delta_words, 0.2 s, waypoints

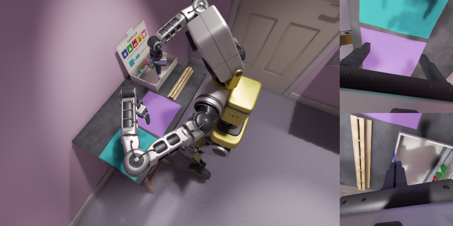R -100 801 743, 1 100 0, -100 1 5, 2. L -194 795 423, 0 100 0, -87 0 50, 110. Base. Camera 933, -3 87 49, 100 4 0

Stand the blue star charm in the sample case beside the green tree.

R left 44 down 5 away 16 tipaway 1 cw 9 tipleft 2 open 1 L right 0 tipaway 0 B500500500
